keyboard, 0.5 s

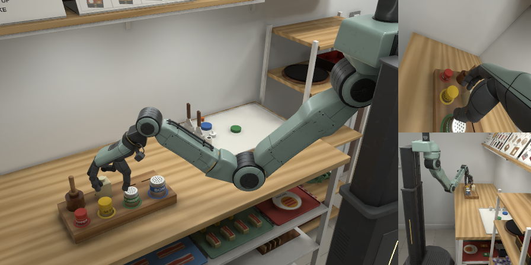R -263 792 1006, -2 100 1, -100 -2 7, 64, tips 20 15 149, 31 97 150, 8 97 150, -13 48 79. Base. Camera 928, 1 51 86, 100 -2 0

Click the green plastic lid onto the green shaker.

> d86 r3 w75 e9
